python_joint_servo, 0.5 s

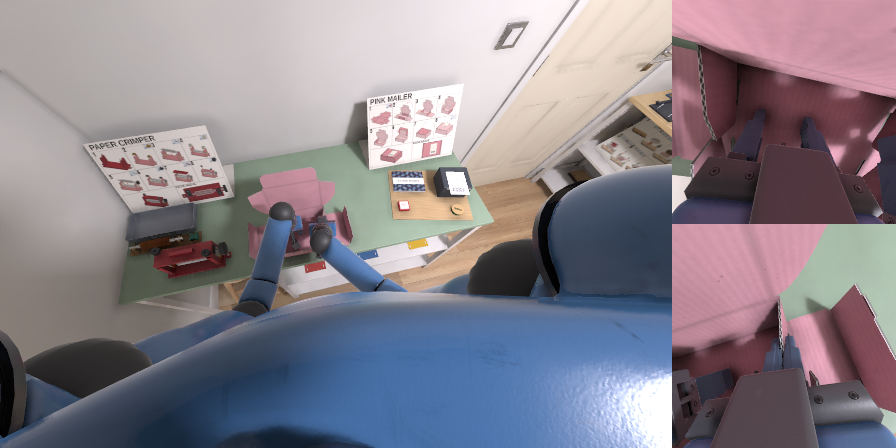R joints -35 -4 90 -34 -58 55, 496 -55 843, 67 -12 -74, -16 -99 1, 6. L joints -20 8 82 -3 -83 21, 487 74 817, 14 0 -99, 1 -100 0, 50. Torso joints 764. Base. Camera 85 -15 1668, 42 -10 -90, -22 -97 0
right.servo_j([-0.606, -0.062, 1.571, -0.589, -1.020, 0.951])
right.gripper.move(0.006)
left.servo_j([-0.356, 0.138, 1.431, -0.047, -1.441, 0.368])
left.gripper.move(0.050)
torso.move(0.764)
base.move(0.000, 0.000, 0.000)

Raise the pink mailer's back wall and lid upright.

right.servo_j([-0.600, -0.063, 1.554, -0.584, -0.997, 0.952])
right.gripper.move(0.000)
left.servo_j([-0.288, 0.048, 1.725, 0.023, -1.566, 0.322])
base.move(0.000, 0.000, 0.001)
